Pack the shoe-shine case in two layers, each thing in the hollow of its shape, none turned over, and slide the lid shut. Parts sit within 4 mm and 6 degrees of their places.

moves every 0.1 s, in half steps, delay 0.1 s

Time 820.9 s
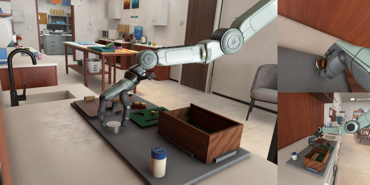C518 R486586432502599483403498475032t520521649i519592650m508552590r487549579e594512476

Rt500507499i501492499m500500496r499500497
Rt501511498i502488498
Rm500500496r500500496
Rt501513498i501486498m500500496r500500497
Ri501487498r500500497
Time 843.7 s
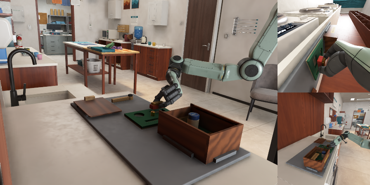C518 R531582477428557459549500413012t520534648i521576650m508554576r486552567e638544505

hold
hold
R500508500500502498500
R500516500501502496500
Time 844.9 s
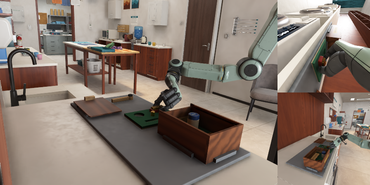C518 R531586477430558460549499413012t519534648i521576650m508554576r486552567e637543505

hold
R500498500t501506499i501494499
Rt500501500i500499500
R500498500t500499500i500501500
hold
Rt500499500i500501500
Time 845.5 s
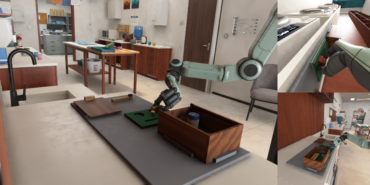C518 R531586477430558460549499413014t519533649i521577650m508554576r486552567e637543505

Rt500499500
Rt500495500i499505500m500500501r500500501
Ri499506500m500499506r500498506
Rt500497500m500500507r500496508
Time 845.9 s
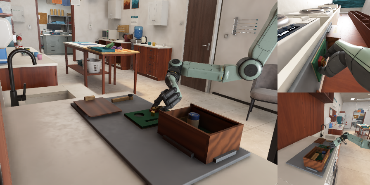C518 R531586477430558460549499413016t519531648i520579650m508554576r486552567e637543505

Rm500500507r500497508
Rt500503500i500498500m500500509r500499508
Rt500506500i501494500
Rt500509500i501490500
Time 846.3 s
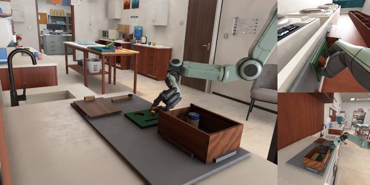C518 R531586477430558460549499413021t519528648i520584650m508553585r487548577e637543505

Rt500511500i501489500
Rt500501500i500498500
Rt501505498i501494498m500500498r500500498
R500500500t502510497i502490496m500499496r500500496
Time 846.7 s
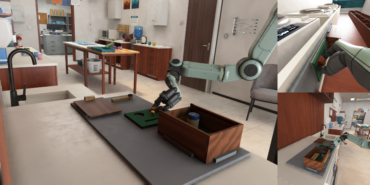C518 R531586477430558460549499413012t519534649i520577651m508553590r486548580e637543505

Rt502512496i502489496
Rt501513497i502488497m500500496r500500496
Rm500500496r500500497
Rm500500496r500500497
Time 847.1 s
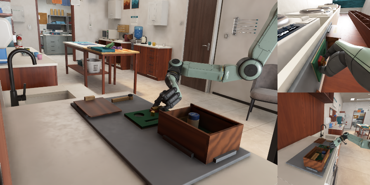C518 R531586477430558460549499413010t520535648i521576650m508552585r487548576e637543505

Rm500500496r500501497
hold
Rm500500496r500501497
R502500498
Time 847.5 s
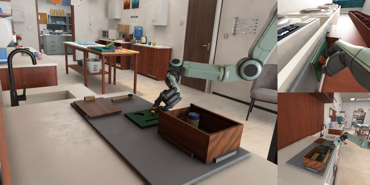C518 R531586477430558460549499413010t519535648i521576650m509553580r486549572e637543505

R502500496m500500497r500501497
hold
R502502498t501509498i501491498m500501499
Rt500503499i500497499m500500501r500500501
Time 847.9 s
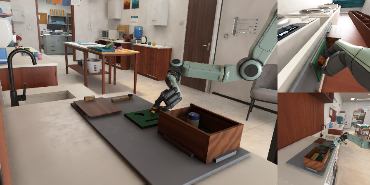C518 R532586477429558460549499413010t519535648i521576650m509553577r486550569e637543505

R500500500t500499500i500501500
Rr500499501
Rt500499500i500501500
hold
Rt501497500i500503500
Rt501493500i499507500m500500502r500500503
Rt500495500i499506500m500500506r500499506
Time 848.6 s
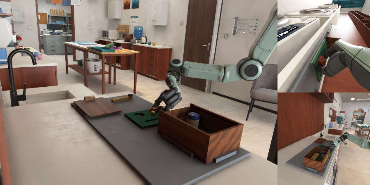C518 R532586477430558460549499413016t519531648i521580650m509553578r486549570e637543505

Rt500497500m499500507r500499507
Rm499500508r500499506
Rt500503500i500497500m499500507r500500505
Rt500506500i501493500
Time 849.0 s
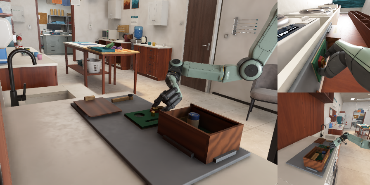C518 R532586477430558460549499413022t519527648i520585650m508552586r487548578e637543505

Rt500509500i501490500
Rt500511500i501489500
Rt500509500i500494500
Rt500501499i500496498m500500499
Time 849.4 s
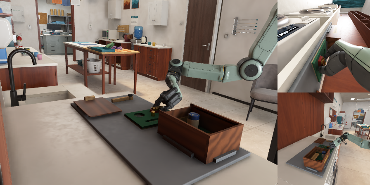C518 R532586477430558460549499413011t519534649i521577651m508552590r487548580e637543505

Rt501505498i501491497m500500497r500500497
Rt501510496i502486495m500500496r500500496
Rt502513496m500500496
Rt502514497i502487497m500500496r500500496
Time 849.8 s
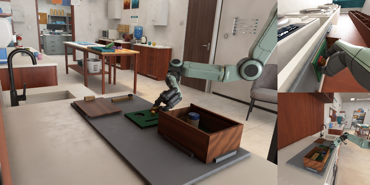C518 R532586477430558460549499413011t519534648i521575650m508552587r487549577e637543505

Ri502488497m500500496
Rm500500496r500500497
Rm500500496r500501497
hold
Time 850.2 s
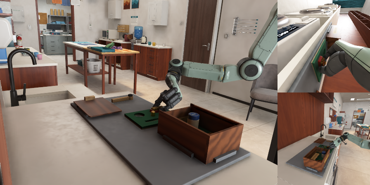C518 R532586477430558460549499413011t519534649i521576650m508553582r487549573e637543505

R500500498m500500496r500501497
R501500496
Rm500501497r500501497
R500502498t501510497i501490497
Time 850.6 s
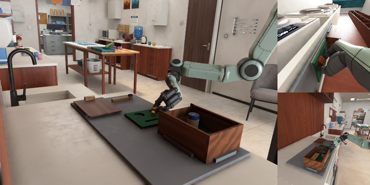C518 R532586476429558460549499413011t519534649i521576650m508553578r486550570e637544505

Rt500503499i500497499m500500501r500500501
R500500500t500499500i500501500
R500498500
Rt500499500i500501500
hold
Rt501497500i500503500
Rt501494500i499507500m500500502r500499503
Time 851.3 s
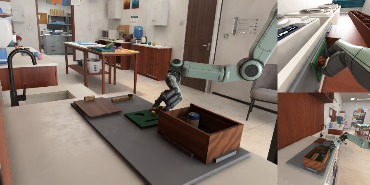C518 R532586476430558460549499413014t519532649i521578650m508553578r487550570e638544504

R500500500r500499506
Rt500498500m500499509r500499507
Rr500499506
R500496500m500500506
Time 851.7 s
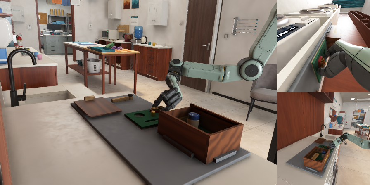C518 R532586476430558460549499413023t520527649i520585650m508552581r487549576e638544505

R500482500500502500500m500500503r500500502
R500466502500504498500t500502500i500496500m500501503
R496458503503514492500
R489462509505524489500t500506499i501493499m500501500r500500499
